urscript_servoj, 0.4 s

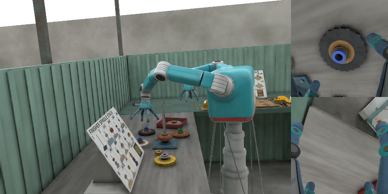R joints 70 85 -65 120 95 -84 -38, 394 -351 915, 1 0 -100, 1 100 0, 126, tips 0 -73 123, 73 0 123, 0 72 123, -72 0 123. L joints 108 29 -118 69 -64 70 5, 555 173 869, 0 24 -97, 71 -69 -16, 102, tips 0 58 123, 96 0 108, 0 -58 123, -96 0 109. Torso joints 386. Base. Camera -199 1695 1324, 43 -89 -17, -90 -42 -7
servoj([1.2211, 1.4862, -1.1378, 2.0987, 1.6609, -1.4594, -0.6710]) # right
rq_move(0) # right
set_thumb([0.000, -0.073, 0.123]) # right
set_index([0.073, 0.000, 0.123]) # right
set_middle([0.000, 0.072, 0.123]) # right
set_ring([-0.072, 0.000, 0.123]) # right
servoj([1.8814, 0.5133, -2.0630, 1.2029, -1.1181, 1.2304, 0.0829]) # left
rq_move(49) # left
set_thumb([0.000, 0.058, 0.123]) # left
set_index([0.096, 0.000, 0.108]) # left
set_middle([0.000, -0.058, 0.123]) # left
set_ring([-0.096, 0.000, 0.109]) # left
set_torso([0.386])
set_base([0.000, 0.000, 0.0000])

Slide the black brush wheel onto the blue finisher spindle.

set_index([0.072, 0.000, 0.123]) # right
servoj([1.8542, 0.4808, -2.0747, 1.1772, -1.1359, 1.2212, 0.0913]) # left
rq_move(48) # left
set_ring([-0.095, 0.000, 0.109]) # left
set_base([0.000, 0.000, 0.0006])
